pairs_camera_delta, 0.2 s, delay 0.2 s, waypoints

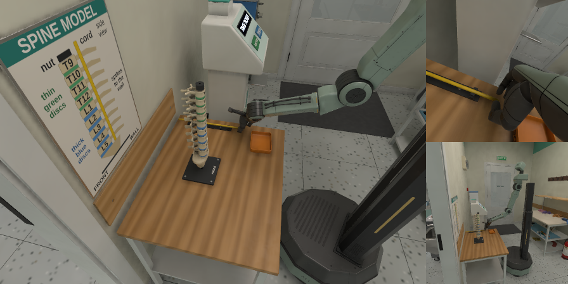R 141 -73 1205, -24 63 74, 32 -67 67, 8, tips 22 37 129, 24 76 130, 8 52 90, -14 48 80. Base. Camera 825, -1 -71 -71

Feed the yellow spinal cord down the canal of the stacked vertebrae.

position x=+0 y=+10 z=+13 rotation rx=+0.1 ry=-0.1 rz=+0.1 grip=+1 thumb thumb_x=+0 thumb_y=+0 thumb_z=+0 index index_x=+0 index_y=+0 index_z=+0 middle middle_x=+0 middle_y=+0 middle_z=+0 ring ring_x=+0 ring_y=+0 ring_z=+0 | base forward=+1 left=+0 turn_left=+0.0
